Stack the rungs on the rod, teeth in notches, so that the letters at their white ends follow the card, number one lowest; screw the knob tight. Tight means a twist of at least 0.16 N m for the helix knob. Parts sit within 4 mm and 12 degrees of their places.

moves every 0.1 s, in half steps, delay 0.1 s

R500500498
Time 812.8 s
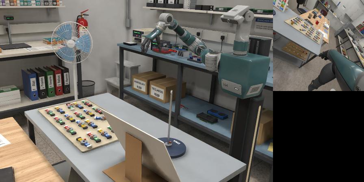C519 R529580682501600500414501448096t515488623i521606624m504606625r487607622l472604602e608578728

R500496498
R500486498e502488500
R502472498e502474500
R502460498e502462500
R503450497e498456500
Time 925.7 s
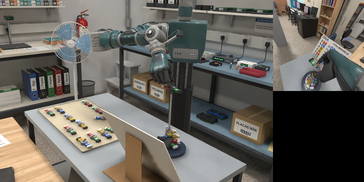C519 R540580501541591488472500404013t516527624i516566625m506545563r490542556l478541551e462549581

hold
hold
hold
R503522503
R503542503
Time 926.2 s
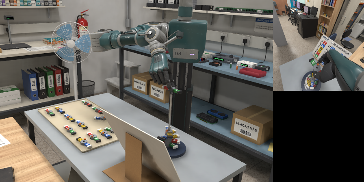C519 R540581501541591488472500404013t516527624i516566625m506545563r490542556l478541551e462550581

R503538503e499516504
R501514501e496500504
Re496496504
hold
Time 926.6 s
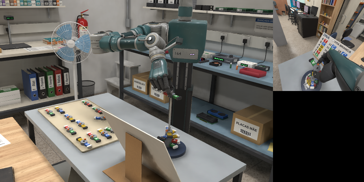C519 R540586501541591488472500404013t516527624i516566625m506545563r490542556l478541551e461552582

hold
hold
hold
R503518500
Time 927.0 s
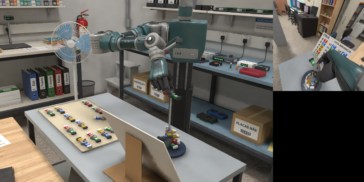C519 R540586501541591488472500404013t516527624i516566625m506545563r490542556l478541551e461552582

R503542500
R503578500
R501602501
R501620501499502501500e506556509
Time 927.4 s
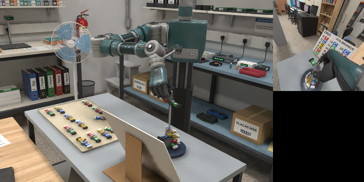C519 R540600501541591489472501404013t516527624i516565625m506545563r490542556l478541551e462559583

R501618501e508554509
R501596501e508542506
R501568501e506532506
R501538501e504520504
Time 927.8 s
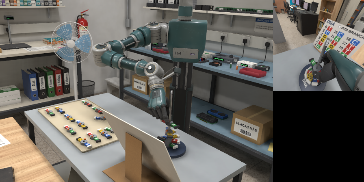C519 R540619501541591488471500404013t516527624i516565625m506545563r490542556l478541551e463567584

R501522501
R503512500
R501510501t501510498i501491498
Rt500503499i500497499
